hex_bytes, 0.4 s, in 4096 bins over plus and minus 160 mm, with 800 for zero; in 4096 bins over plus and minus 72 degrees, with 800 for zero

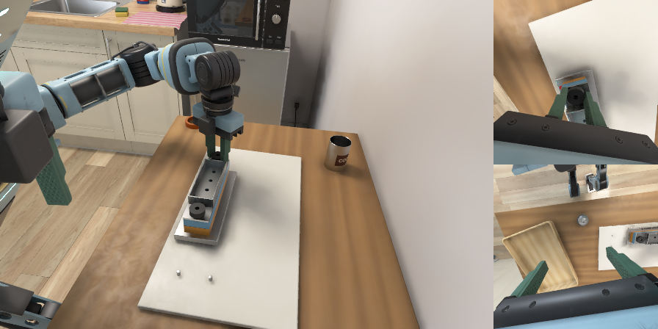R -169 210 163, 0 100 0, 0 0 100, 110. L -47 442 621, 0 100 0, 79 0 -61, 31. Base. Camera 529, 3 60 80, 100 -5 0

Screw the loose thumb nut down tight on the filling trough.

8008008008008008000008008008048018005F095A800800800
